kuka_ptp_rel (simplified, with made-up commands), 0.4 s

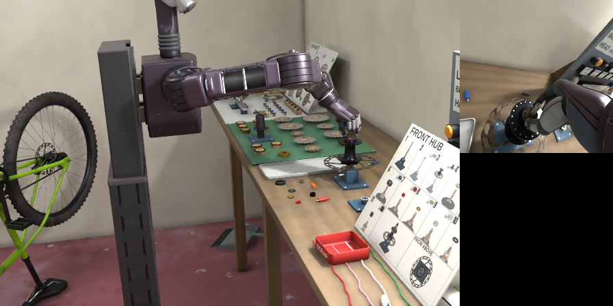R joints 103 31 -111 105 58 -77 124, 564 -86 164, 14 20 -97, 78 -62 -1, 12, tips 12 22 104, 13 57 105, 5 36 62, -9 34 55, -18 33 50. Torso joints 663. Base. Camera -22 -1746 673, 12 94 -30, 99 -15 -6

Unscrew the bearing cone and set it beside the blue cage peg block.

PTP_REL {A1 3.96, A2 -4.38, A3 -5.66, A4 -2.28, A5 5.50, A6 -0.46, A7 8.21}
GRIP(4.4)
SET_thumb({thumb_x 0.0, thumb_y 3.9, thumb_z 0.1})
SET_index({index_x 0.0, index_y -2.3, index_z -0.2})
